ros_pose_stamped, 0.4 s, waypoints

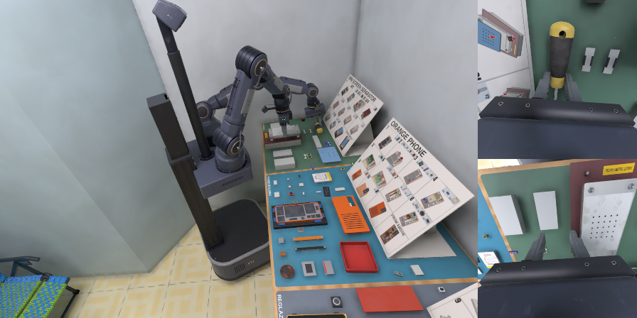R 384 -122 122, 0 0 -100, 42 91 0, 44. L 666 -23 23, 14 -7 -99, -88 45 -16, 25. Base. Camera -142 -1081 766, 21 79 -57, 91 -37 -19
right_pose: {position: {x: 0.3837, y: -0.1221, z: 0.1223}, orientation: {x: 0.213, y: 0.977, z: 0.002, w: 0.001}}
right_gripper: {position: 0.0438}
left_pose: {position: {x: 0.6663, y: -0.0229, z: 0.0235}, orientation: {x: -0.518, y: 0.852, z: -0.067, w: 0.041}}
left_gripper: {position: 0.0252}
base: {forward: 0.0000, left: 0.0000, turn_left: 0.000}

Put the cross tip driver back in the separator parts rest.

right_pose: {position: {x: 0.3837, y: -0.1222, z: 0.1223}, orientation: {x: 0.213, y: 0.977, z: 0.002, w: 0.001}}
left_pose: {position: {x: 0.6665, y: -0.0232, z: 0.0184}, orientation: {x: -0.518, y: 0.852, z: -0.067, w: 0.041}}
left_gripper: {position: 0.0002}
